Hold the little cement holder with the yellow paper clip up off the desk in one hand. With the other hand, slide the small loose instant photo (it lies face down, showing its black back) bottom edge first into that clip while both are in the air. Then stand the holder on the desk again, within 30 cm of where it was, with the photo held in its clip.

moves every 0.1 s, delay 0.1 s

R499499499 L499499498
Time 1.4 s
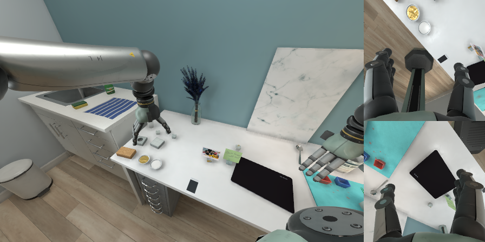C535 R632604320500600499407500464126t500425645i523574647m500574647r477574647e621507248 L466589351500600500593500536126t500576645i523426647m500426647r477426647e433508282

Ri500503499r500503499
Ri500511495r500511495
R500499498i500517491r500517491
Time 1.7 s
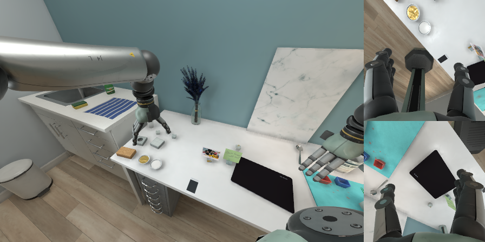C535 R632604320500600499407500464126t500425645i523577646m500574647r477577646e621507248 L466589351500600500593500536126t500576645i523426647m500426647r477426647e433508282

Ri500519489r500519489 L500499499
Ri500514491r500514491
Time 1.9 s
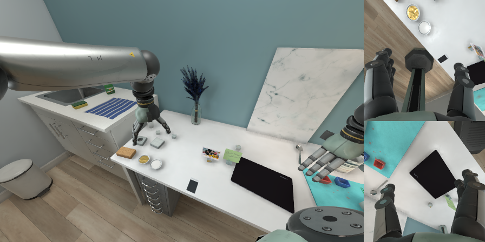C535 R632604320500600499407500464126t500425645i523588640m500574647r477588640e621507248 L466589351500600500593500536126t500576645i523426647m500426647r477426647e433508282

Ri500512491r500512491
Ri500509493r500509493
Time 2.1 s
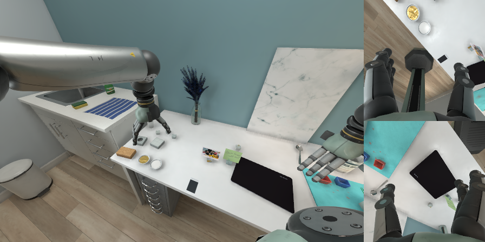C535 R632604320500600499407500464126t500424645i523597633m500574647r477597633e621507248 L466589351500600500593500536126t500576645i523426647m500426647r477426647e433508282

hold
Ri500504497r500504497
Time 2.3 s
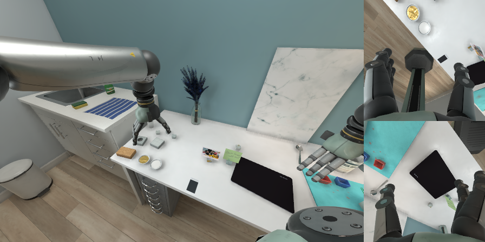C535 R632604320500600499407500464126t500424645i523601631m500574647r477601631e621507248 L466589351500600500593500536126t500576645i523426647m500426647r477426647e433508282

R498500501500502501500t500504500m500496500 L500502497500497498500t500496500i500504500m500504500r500504500
R496502505500506503500t500507500m500493500 L501506495499492496500t500493500i500507500m500507500r500507500
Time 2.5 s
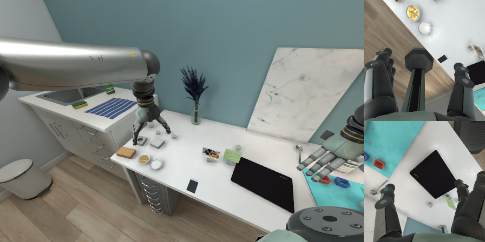C535 R632604320499600499406499465126t500425645i523602629m500573647r477602629e621508249 L466589351501600500593499537126t500575645i523427647m500427647r477427647e432508282

R494506511499511506500t500510500m500490500 L502512492497485494500t500490500i500510500m500510500r500510500e486507503
R493509515498516509500t500511500m500490500 L505517489495478491500t500489500i500511500m500511500r500511500e478512504
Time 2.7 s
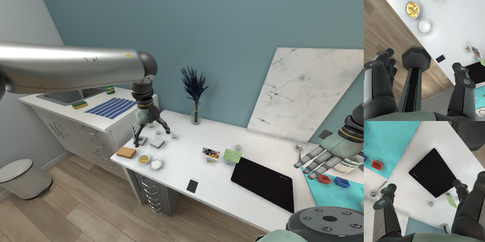C535 R631605323495600499404495473118t500431645i523603629m500567647r477603629e623510251 L467592350506600498588496547118t500569645i523433647m500433647r477433647e429510282

R491512519497520511500t500510500m500489500 L507520486493472489500t500490500i500511500m500511500r500511500
R489514523497523512500t500508500m500489500 L507523484492467487500t500492500i500511500m500511500r500511500
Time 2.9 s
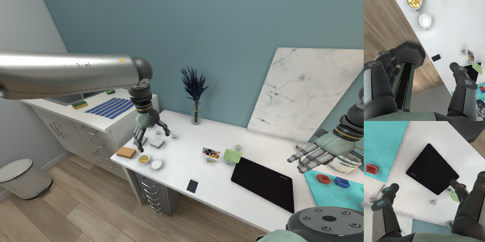C535 R628609328484599498402484492103t500438646i523603629m500559647r477603629e625514256 L469597346517598495572491569103t500562645i523441647m500441647r477441647e421514283

R487515525496525513500t500506499m500489499 L507524483491465487500t500494500i500511500m500511500r500511500
R488514525495525513500t500506499m500489499 L508523482491465487500t500494500i500511500m500511500r500511500
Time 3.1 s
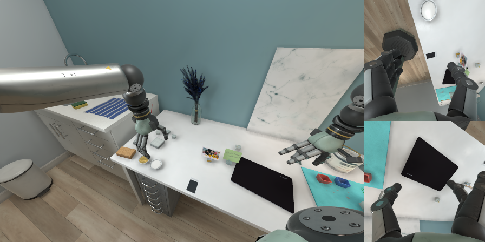C535 R626612332477597498403477507095t500441646i523603629m500554647r477603629e628519261 L470601344525597494556491582095t500559646i523446647m500446647r477446647e411522284

R489515525495525514500t500506500m500489500 L511524481491464486500t500494500i500504500m500504500r500504500
R489516526495524514500t500507500m500489500e506525524 L512524481491464486500t500492499i500504500m500504500r500504500
